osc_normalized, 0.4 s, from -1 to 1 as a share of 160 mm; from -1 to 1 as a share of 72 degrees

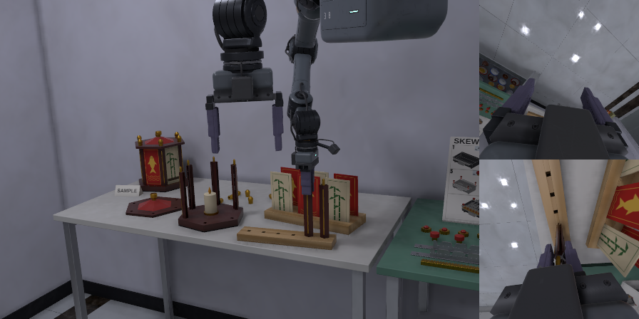R 76 -251 178, 0 1 -100, -62 -78 -1, 25. L 440 330 462, 0 0 -100, 94 -34 0, 94. Base. Camera 681 1125 628, -27 -94 -23, -96 29 -5

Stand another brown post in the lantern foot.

[-0.001, 0.000, 0.012, 0.000, 0.000, 0.000, 1.00, 0.000, 0.000, 0.000, 0.000, 0.000, 0.000, -1.00, 0.000, 0.000, 0.000]
